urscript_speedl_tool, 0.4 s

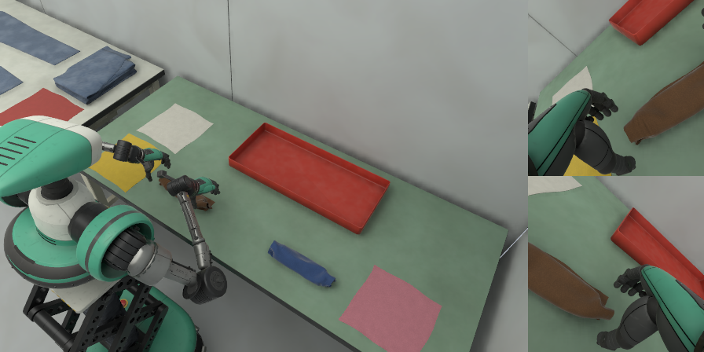R -202 1200 926, 2 100 2, 54 -3 84, 75, tips 15 2 124, 21 92 126, 4 92 126, -12 92 122, -27 93 108. L -387 1199 1052, 2 100 1, -62 2 -79, 75, tips 15 -1 124, 21 -91 125, 4 -92 125, -13 -92 122, -27 -90 109. Base. Camera 1274, 2 76 65, 100 -3 0

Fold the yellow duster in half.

speedl(in_tool([0.031, -0.043, -0.032, 0.06, -0.01, 0.01]), a=5) # right
rq_move(56) # right
set_thumb([0.000, 0.000, 0.000]) # right
set_index([0.000, 0.000, 0.000]) # right
set_middle([0.000, 0.000, 0.000]) # right
set_ring([0.000, 0.000, 0.000]) # right
set_little([0.000, 0.000, 0.000]) # right
speedl(in_tool([-0.031, 0.047, -0.030, -0.06, -0.01, -0.02]), a=5) # left
rq_move(55) # left
set_thumb([0.000, 0.000, 0.000]) # left
set_index([0.000, 0.000, 0.000]) # left
set_middle([0.000, 0.000, 0.000]) # left
set_ring([0.000, 0.000, 0.000]) # left
set_little([0.000, 0.000, 0.000]) # left
set_base([0.000, 0.000, 0.000])
